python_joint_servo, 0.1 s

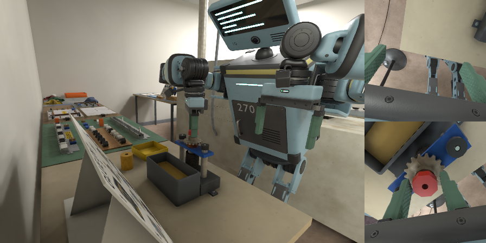R joints 119 13 -89 90 97 -92 109, 472 -3 182, -1 1 -100, -51 -86 0, 42. L joints 125 59 -86 117 -77 99 -120, 424 272 233, 1 -2 -100, 0 -100 2, 110. Torso joints 446. Base. Camera 873 472 369, -58 -78 -24, -80 59 2
right.servo_j([2.080, 0.226, -1.558, 1.579, 1.701, -1.607, 1.898])
right.gripper.move(0.042)
left.servo_j([2.179, 1.022, -1.497, 2.040, -1.345, 1.731, -2.097])
left.gripper.move(0.110)
torso.move(0.446)
base.move(0.000, 0.000, 0.000)

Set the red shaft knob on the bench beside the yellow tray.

right.servo_j([2.099, 0.221, -1.588, 1.576, 1.719, -1.587, 2.392])
left.servo_j([2.176, 1.022, -1.500, 2.039, -1.348, 1.729, -2.098])
torso.move(0.447)
